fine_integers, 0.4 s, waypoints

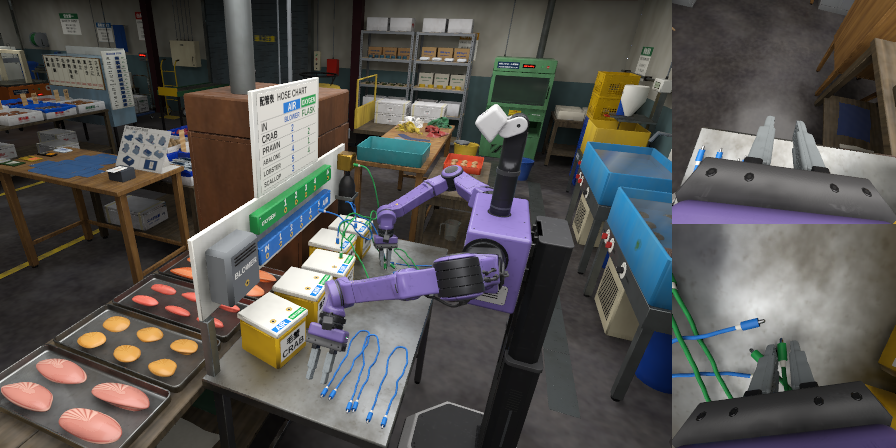R 447 -245 28, -10 20 -97, 89 45 0, 20. L 404 566 156, 0 64 -77, 100 0 0, 28. Base. Camera 103 1255 929, 32 -84 -43, -93 -37 3
44718,-24463,2762,-15464,-25022,-1753,1954,40440,56628,15630,-18178,-18157,-6619,2754,0,0,0

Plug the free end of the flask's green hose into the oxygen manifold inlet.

44795,-24380,2720,-15417,-25028,-1888,277,40350,56678,15640,-18193,-18297,-6641,2753,-3,-3,0
